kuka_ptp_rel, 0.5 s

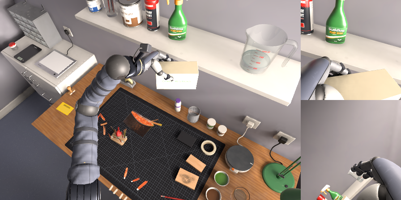R joints 96 38 -25 102 -80 58 -84, 401 -81 925, -24 97 4, 96 23 16, 96, tips 15 -12 123, 21 106 124, 4 106 125, -13 107 122, -28 104 102. L joints -21 94 76 100 67 -97 91, 443 556 723, 71 -20 -68, -27 -96 1, 58, tips 15 -12 125, 20 -87 128, 3 -85 126, -13 -85 122, -28 -94 107. Torso joints 798. Camera 324 69 1256, 4 57 -82, 98 -17 -8

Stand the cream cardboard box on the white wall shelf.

R: PTP_REL {A1 -0.05, A2 0.01, A3 -0.04, A4 0.15, A5 -0.08, A6 -0.07, A7 0.09}
L: PTP_REL {A1 -8.92, A2 17.65, A3 -0.05, A4 -25.32, A5 -6.13, A6 5.28, A7 2.39}
L: GRIP(43.4)
